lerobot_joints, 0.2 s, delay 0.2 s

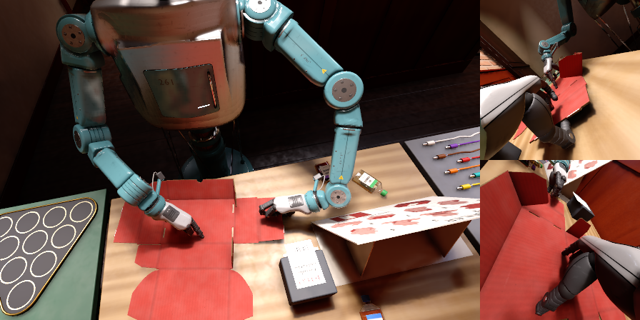R joints 33 18 -44 91 40 -61 -18, 475 -43 12, 1 1 -100, 54 84 1, 75, tips 15 -15 122, 15 105 124, 6 44 74. L joints 71 45 -113 58 -1 60 50, 462 235 15, 2 -45 -89, -4 89 -45, 31, tips 16 -15 107, 16 -78 107, 6 -44 74. Torso joints 278. Base. Camera 785 153 808, -57 0 -82, 8 100 -6
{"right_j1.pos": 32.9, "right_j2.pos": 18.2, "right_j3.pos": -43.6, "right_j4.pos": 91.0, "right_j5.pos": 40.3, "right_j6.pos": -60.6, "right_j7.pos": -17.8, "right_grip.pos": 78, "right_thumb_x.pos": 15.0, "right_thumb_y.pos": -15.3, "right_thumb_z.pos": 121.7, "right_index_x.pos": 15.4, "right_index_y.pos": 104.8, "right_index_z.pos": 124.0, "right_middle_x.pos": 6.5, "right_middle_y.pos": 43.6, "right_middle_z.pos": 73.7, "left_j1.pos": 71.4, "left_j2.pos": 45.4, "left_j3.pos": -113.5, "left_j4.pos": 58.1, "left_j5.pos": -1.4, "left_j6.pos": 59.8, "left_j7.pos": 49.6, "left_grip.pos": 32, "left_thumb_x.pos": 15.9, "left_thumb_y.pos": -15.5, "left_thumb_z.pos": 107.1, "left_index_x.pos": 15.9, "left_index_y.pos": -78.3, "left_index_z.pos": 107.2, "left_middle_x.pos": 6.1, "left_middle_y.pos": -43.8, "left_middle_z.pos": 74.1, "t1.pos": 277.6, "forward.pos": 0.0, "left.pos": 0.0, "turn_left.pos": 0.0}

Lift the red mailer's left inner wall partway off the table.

{"right_j1.pos": 32.4, "right_j2.pos": 18.0, "right_j3.pos": -43.9, "right_j4.pos": 89.0, "right_j5.pos": 40.3, "right_j6.pos": -59.2, "right_j7.pos": -18.9, "right_grip.pos": 62, "right_thumb_x.pos": 16.0, "right_thumb_y.pos": -8.2, "right_thumb_z.pos": 123.9, "right_index_x.pos": 15.4, "right_index_y.pos": 106.7, "right_index_z.pos": 123.1, "right_middle_x.pos": 6.5, "right_middle_y.pos": 43.6, "right_middle_z.pos": 73.8, "left_j1.pos": 70.6, "left_j2.pos": 44.8, "left_j3.pos": -112.6, "left_j4.pos": 56.7, "left_j5.pos": -0.4, "left_j6.pos": 61.6, "left_j7.pos": 49.1, "left_grip.pos": 32, "left_thumb_x.pos": 16.5, "left_thumb_y.pos": -15.5, "left_thumb_z.pos": 107.1, "left_index_x.pos": 15.7, "left_index_y.pos": -78.4, "left_index_z.pos": 107.3, "left_middle_x.pos": 6.1, "left_middle_y.pos": -43.6, "left_middle_z.pos": 73.3, "t1.pos": 276.6, "forward.pos": 0.1, "left.pos": 0.0, "turn_left.pos": 0.0}
